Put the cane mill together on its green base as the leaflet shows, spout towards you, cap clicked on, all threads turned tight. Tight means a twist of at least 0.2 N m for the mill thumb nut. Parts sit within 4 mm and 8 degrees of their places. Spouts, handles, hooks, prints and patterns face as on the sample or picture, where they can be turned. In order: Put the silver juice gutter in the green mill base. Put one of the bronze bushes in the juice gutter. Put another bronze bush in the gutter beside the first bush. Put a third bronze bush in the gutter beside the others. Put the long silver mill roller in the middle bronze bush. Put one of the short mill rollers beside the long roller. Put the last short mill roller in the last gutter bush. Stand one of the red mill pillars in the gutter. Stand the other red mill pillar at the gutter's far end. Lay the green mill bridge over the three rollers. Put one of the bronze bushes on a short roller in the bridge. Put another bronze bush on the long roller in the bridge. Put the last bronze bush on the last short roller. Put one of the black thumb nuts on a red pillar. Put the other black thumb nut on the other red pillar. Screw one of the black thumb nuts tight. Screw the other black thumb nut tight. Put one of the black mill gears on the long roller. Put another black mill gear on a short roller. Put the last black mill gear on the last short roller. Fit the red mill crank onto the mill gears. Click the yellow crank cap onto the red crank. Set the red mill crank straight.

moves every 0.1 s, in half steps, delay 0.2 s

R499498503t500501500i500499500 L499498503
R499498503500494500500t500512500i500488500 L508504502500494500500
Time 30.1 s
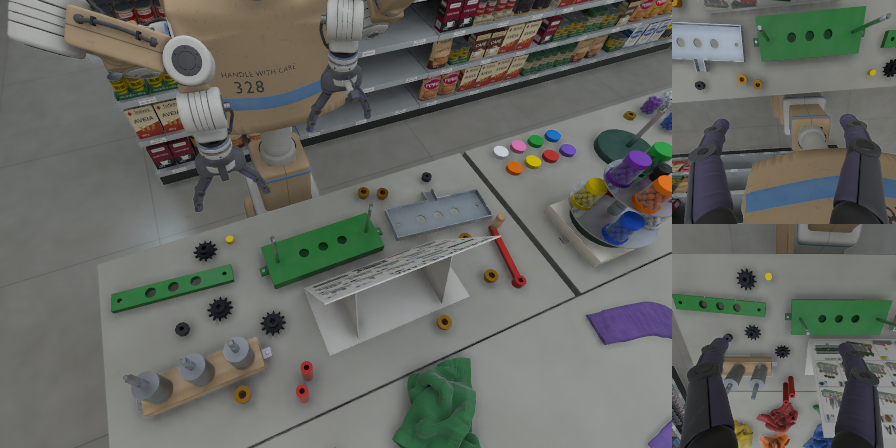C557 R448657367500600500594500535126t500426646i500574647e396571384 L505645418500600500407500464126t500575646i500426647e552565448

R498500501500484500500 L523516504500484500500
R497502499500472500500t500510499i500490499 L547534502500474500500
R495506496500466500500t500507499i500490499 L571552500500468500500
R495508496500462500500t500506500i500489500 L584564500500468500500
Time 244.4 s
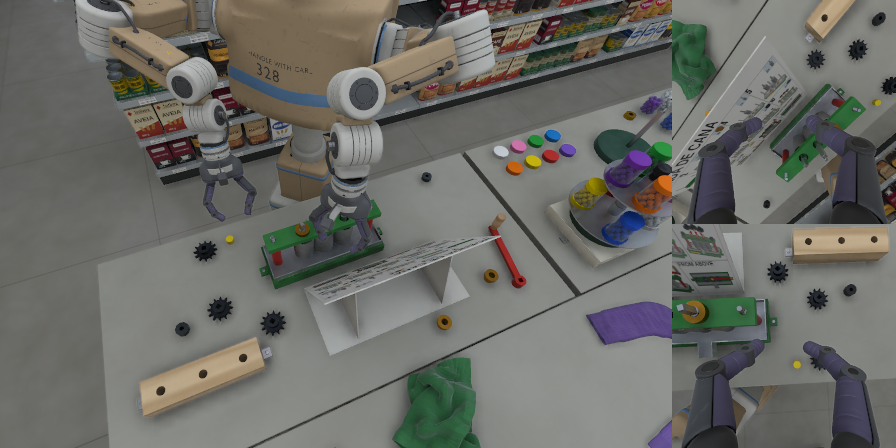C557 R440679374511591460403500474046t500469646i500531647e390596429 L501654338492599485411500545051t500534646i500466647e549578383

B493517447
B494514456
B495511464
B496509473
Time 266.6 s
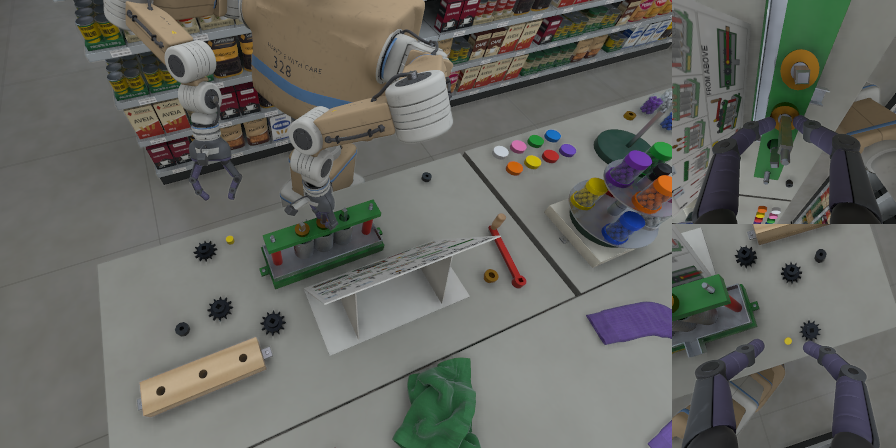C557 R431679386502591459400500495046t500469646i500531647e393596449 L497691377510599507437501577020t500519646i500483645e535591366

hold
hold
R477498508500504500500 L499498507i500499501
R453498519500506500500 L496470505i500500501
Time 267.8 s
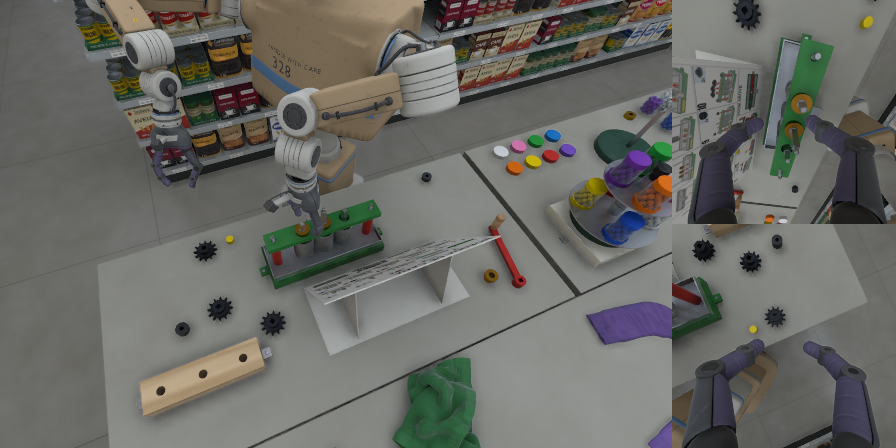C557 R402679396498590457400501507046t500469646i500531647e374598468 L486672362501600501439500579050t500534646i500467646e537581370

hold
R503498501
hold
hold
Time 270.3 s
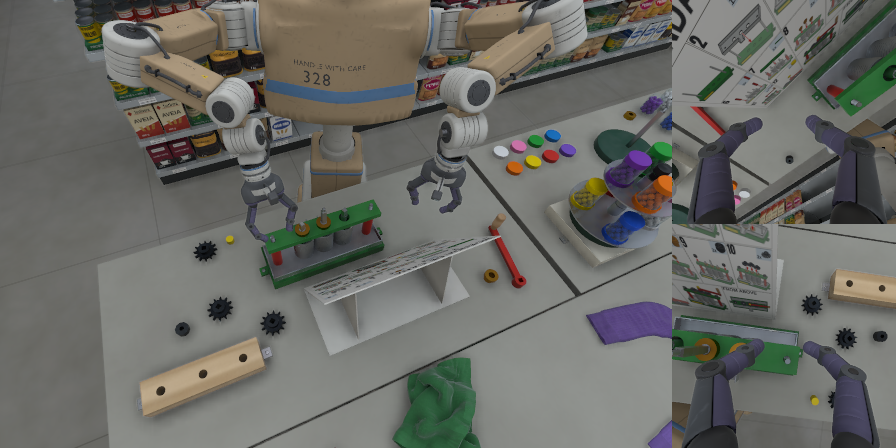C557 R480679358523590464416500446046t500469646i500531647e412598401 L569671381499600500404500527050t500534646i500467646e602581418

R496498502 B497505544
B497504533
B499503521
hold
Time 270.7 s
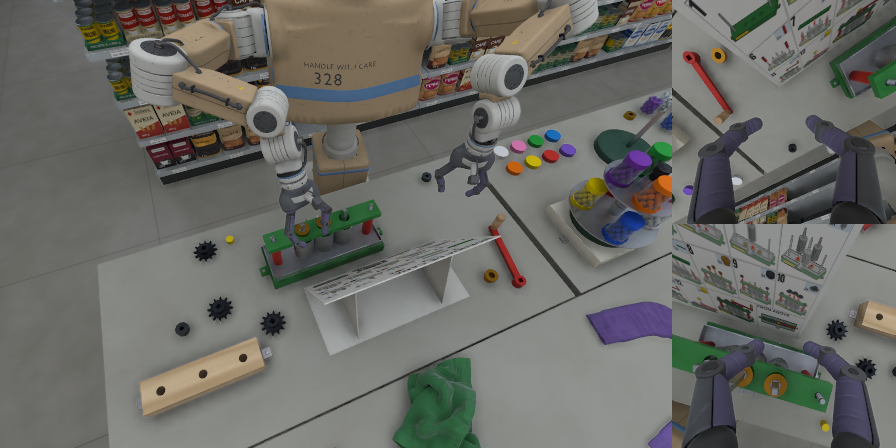C557 R494679357527590467422500437046t500469646i500531647e425598391 L581671390500600500401500516050t500534646i500467646e611581432

hold
hold
hold
hold
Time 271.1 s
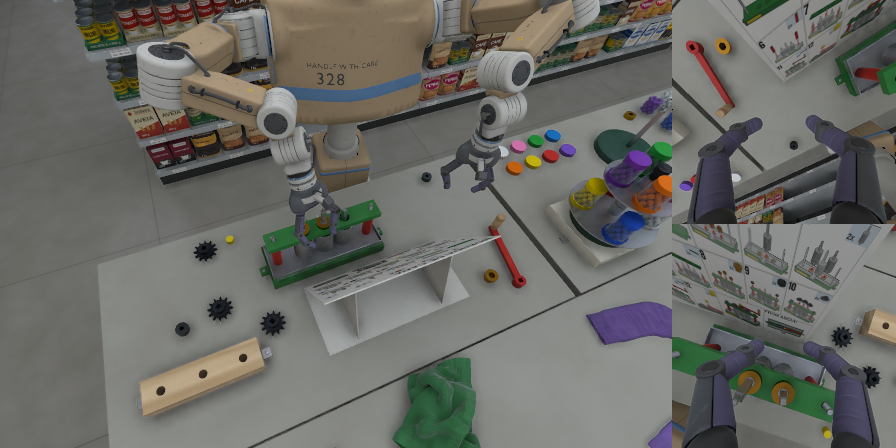C557 R496679357528590467423500436046t500469646i500531647e427598390 L583671391500600500401500514050t500534646i500467646e612581434

hold
hold
R475508491500506500500 L519516494496500500500
R447522481499512498500 L541536484489500501500
R423532471499514498500 L562554475488500502500e547548502
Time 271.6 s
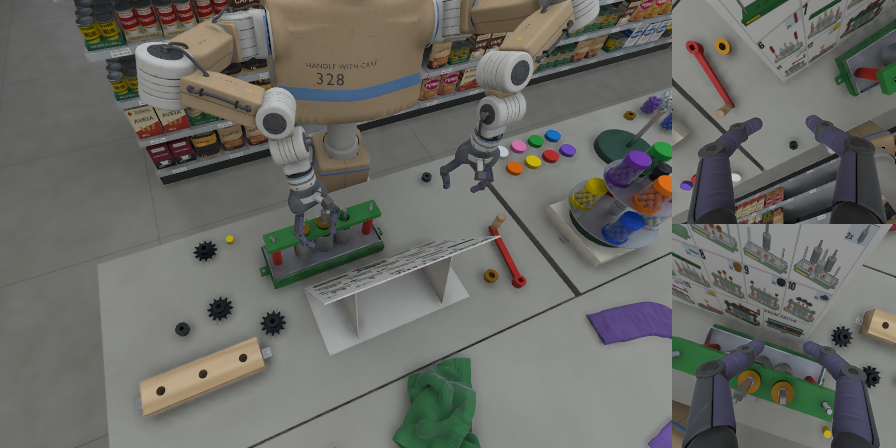C557 R496679357528590467423500436046t500469646i500531647e426598390 L583671391500600499401500514050t500534646i500467646e613581434

R412536464497514499500 L569564472486500503500e551562502
R407540459497514499500 L573572467485500501500e549566503
R405542460498514501500 L571574463482500501500e545572503
R406540462498512501500 L566574462480500502500e539572504
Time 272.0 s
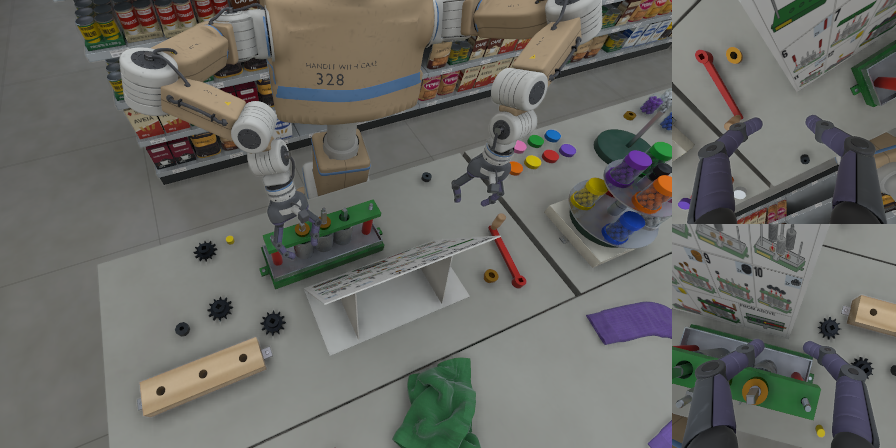C557 R480686350525590464417500444046t500469646i500531647e413605393 L595683385498600491401499514050t500534646i500467646e623592435

R404540461497512499500 L564578458477500504500
R406540462497512499500 L556576451475500504500
R409540463497514499500 L548576446474498503500
R409542463499514498500 L538576440474498503500
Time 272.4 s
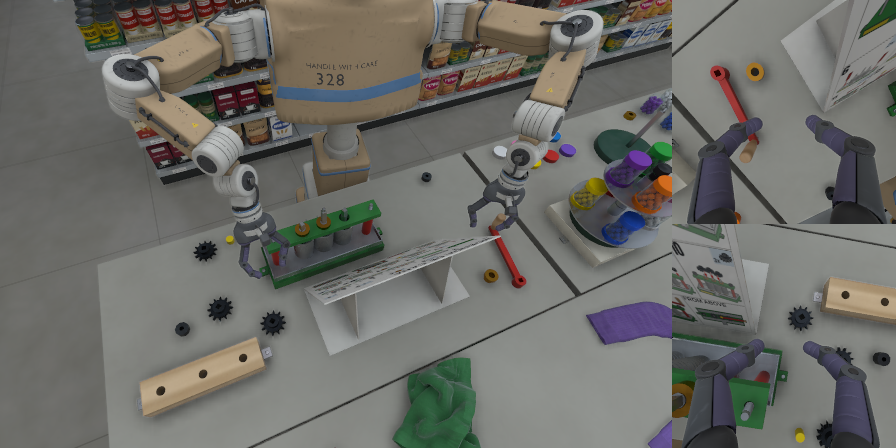C557 R458696340522589460412500452046t500469646i500531647e402611397 L610702374496597476401499515050t500534646i500467646e630606436

R406542462499512498500 L530574434472498504500
R404542461498510501500 L517560436472498504500
R407540464498510501500 L506540449474498503500
R404542466498510501500 L499522469
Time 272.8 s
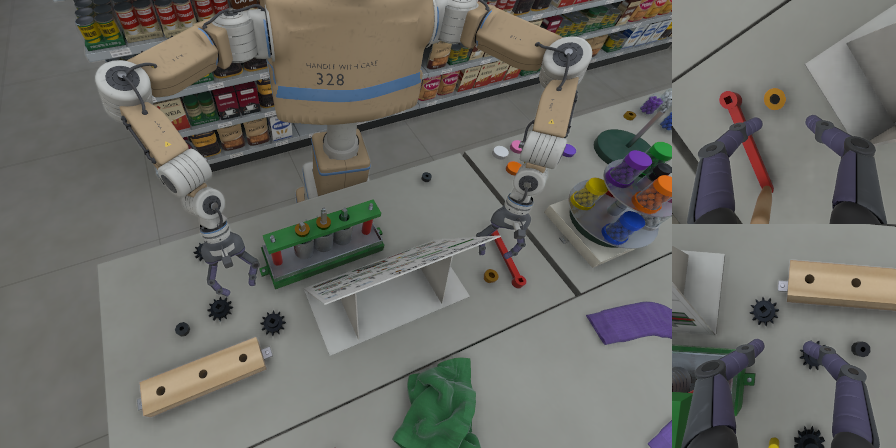C557 R442704332519589459409501459046t500469646i500531647e397617401 L616715363495593463401500513050t500534646i500467646e630620435

R404540466497510499500 L498506488491500500500
R407540467497510499500
R408540468498510501500
R419534473498508501500
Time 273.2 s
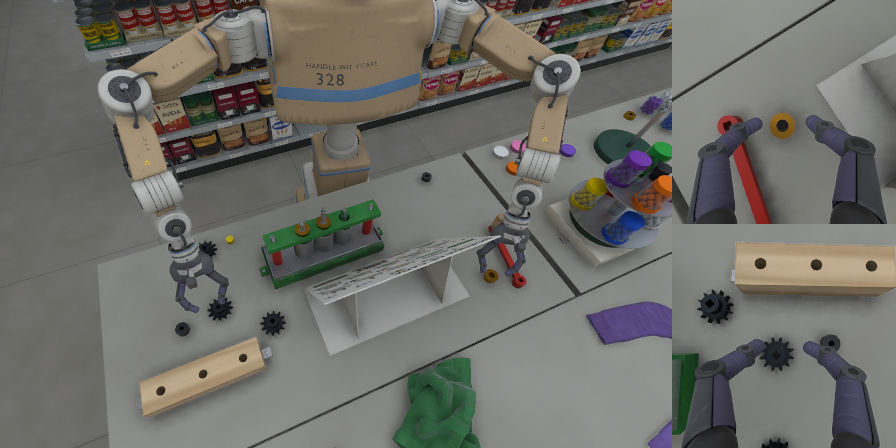C557 R422714325516589457406501465046t500469646i500531647e397623401 L617720357494589454401500513050t500534646i500467646e629624434

R434528479498508501500
R460514490
R488502500
hold
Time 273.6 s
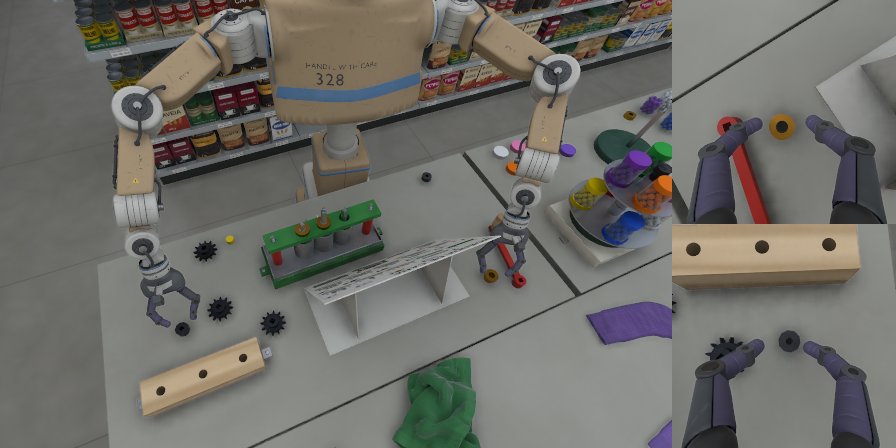C557 R406721319514589456404500471046t500469646i500531647e401629399 L617720357494588454401500513050t500534646i500467646e629624434

hold
hold
hold
R504494503 L501496502
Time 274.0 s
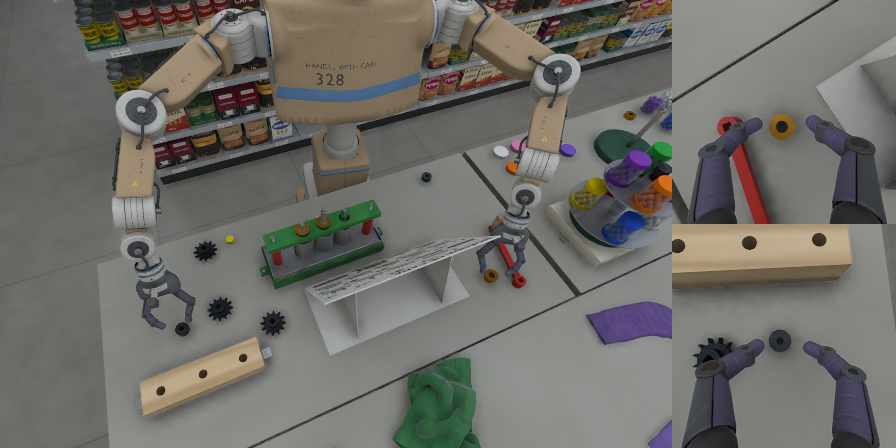C557 R406721319513589456404500471046t500469646i500531647e401629399 L617720357494588454401500513050t500534646i500467646e629624434

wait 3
R502496504
hold
hold
L507510508
L511524512
L509534513498498501500
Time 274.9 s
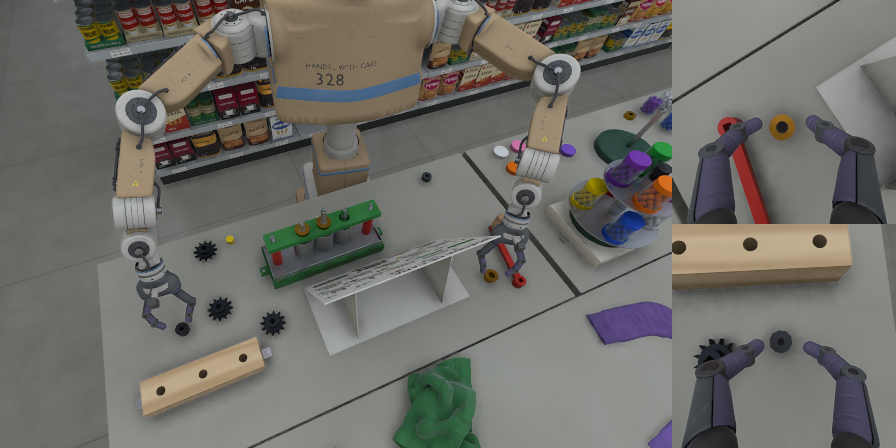C557 R406721319513589455404500471046t500469646i500531647e401629399 L617719357494588454401500513050t500534646i500467646e629624434

L505532509
L502528504
L501522502500500500500
L499512503
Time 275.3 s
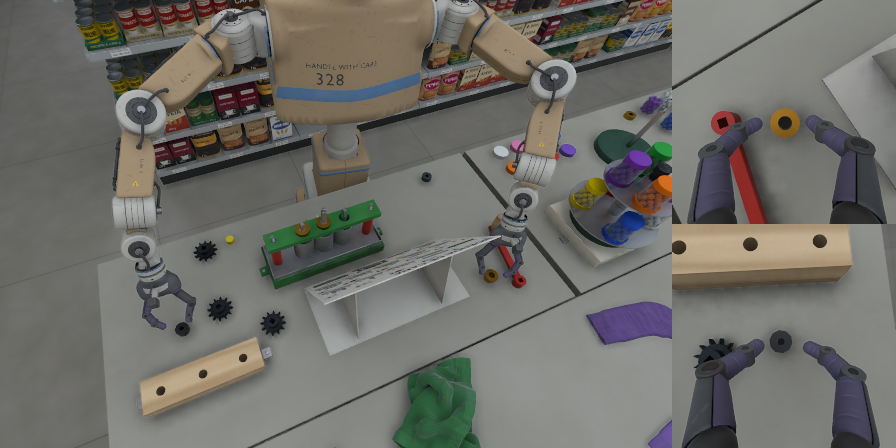C557 R406721319513589455404500471046t500469646i500531647e401629399 L618726358494588453401500512050t500534646i500467646e629629435

hold
L500498504
hold
hold
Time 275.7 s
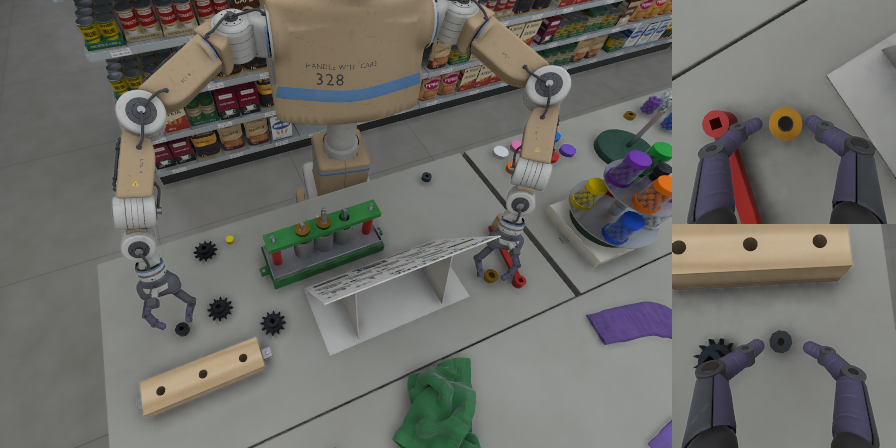C557 R406721319513589455404500471046t500469646i500531647e401629399 L618729358494588453401500512050t500534646i500467646e628630434

hold
Lt500488500i500511501
hold
Lt500489500i500512500
Lt500500499i500501499
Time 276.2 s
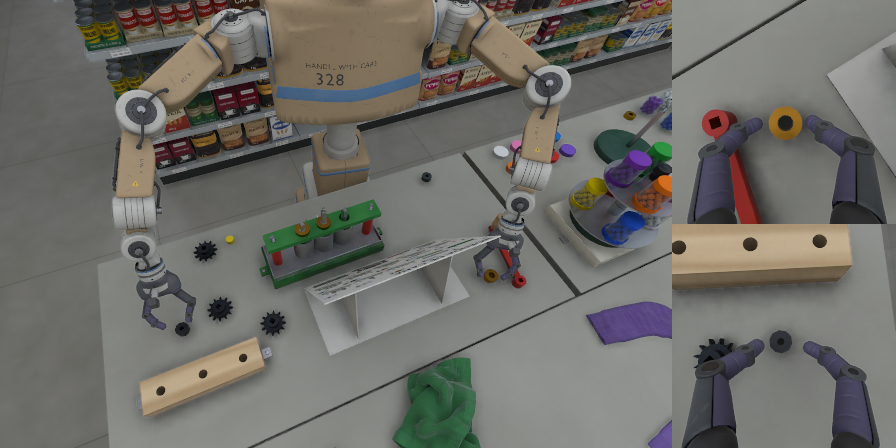C557 R406721319513589455404500471046t500469646i500531647e401629399 L618729358494588453401500512040t500528646i500471647e628630434

Lt500497498i500507497
Lt500492496i500513495
Lt500491497i500513496
Lt500488497i500515496
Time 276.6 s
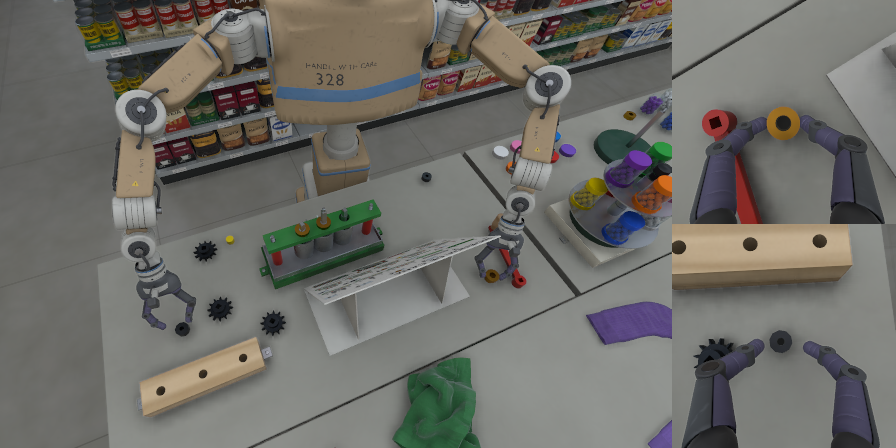C557 R406721319513589456404500471046t500469646i500531647e401629399 L618729358494588453401500512034t500525646i500475646e628630434

hold
hold
Lt500490497i500516495
L499480507500502500500
L500454516500508500500
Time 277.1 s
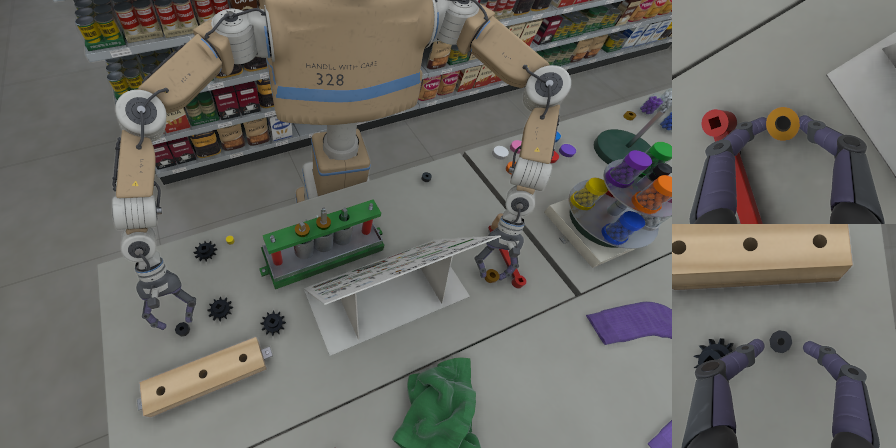C557 R406721319513589455404500471046t500469646i500531647e401629399 L618729358494588453401500512032t500524646i500475646e628630434

L498432533500512500500
L491422559500514500500
L478420576502516499500
L463424579502516499500
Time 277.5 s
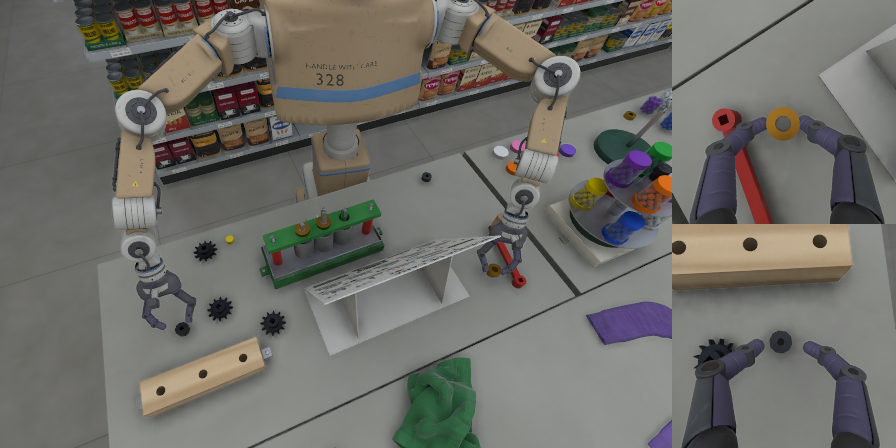C557 R406721318513589456404500471046t500469646i500531647e401629399 L618720362492588454402500518032t500524646i500475646e635621440

L449430573503516501500
L437434564503516501500
L424434557503516501500
L415436549500516500500
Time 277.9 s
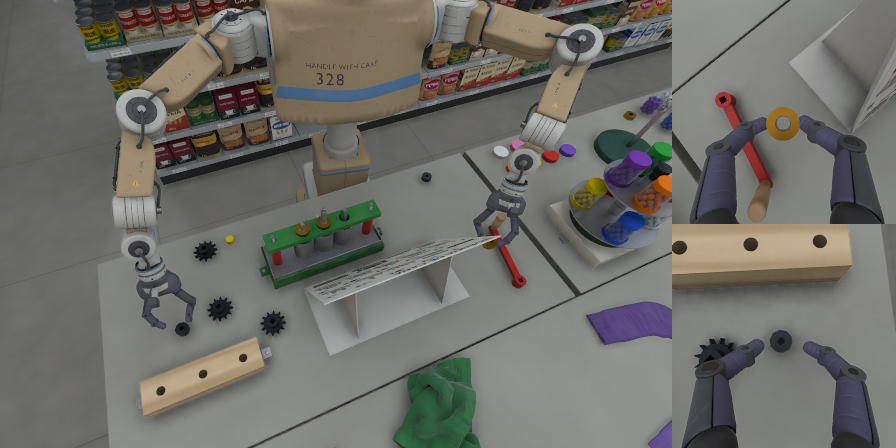C557 R406721319513589455404500471046t500469646i500531647e401629399 L609705377487588455404501528032t500524646i500475646e642611450

L410442540500516500500
L404444532503516501500
L404450525503516501500
L401452520500518500500
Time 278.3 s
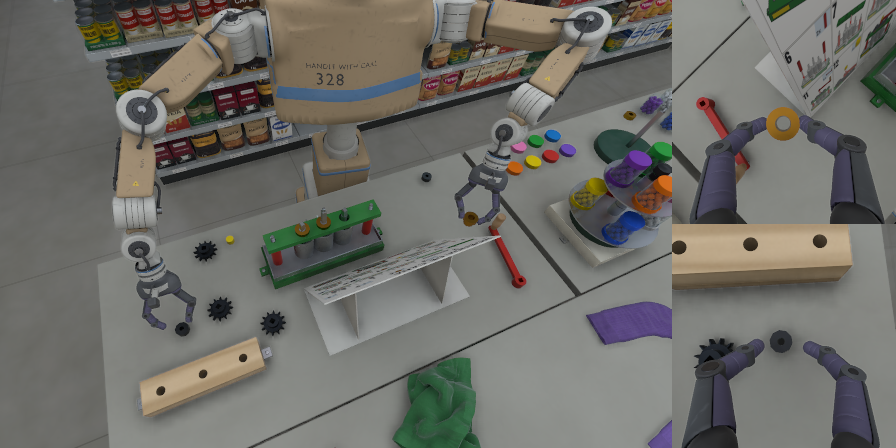C557 R406721319513589455404500471046t500469646i500531647e401629399 L592693386483588457408501539032t500524646i500475646e640604449

L398454514500518500500
L392458511500520500500
L394462506500520500500
L394464501501520502500
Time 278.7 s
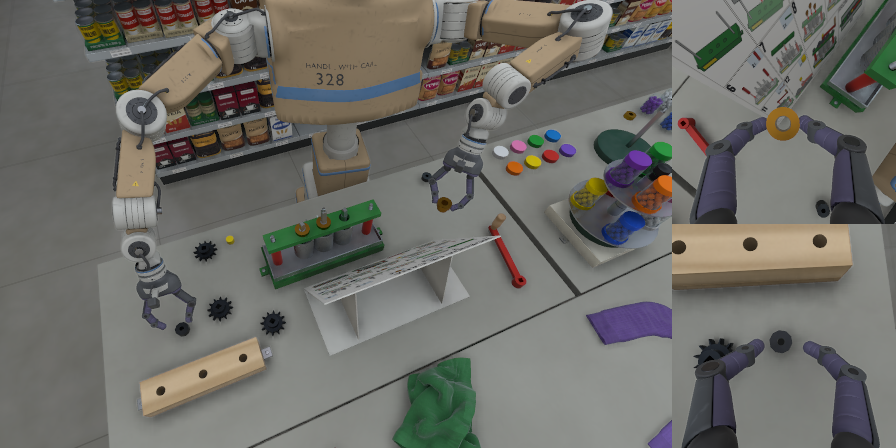C557 R406721319513589456404500471046t500469646i500531647e401629399 L568683390477589460414501551032t500524646i500475646e629596438

L394468498501520502500
L393472497499522503500
L391476493498522501500e417486461
L392480490498522501500e415490465
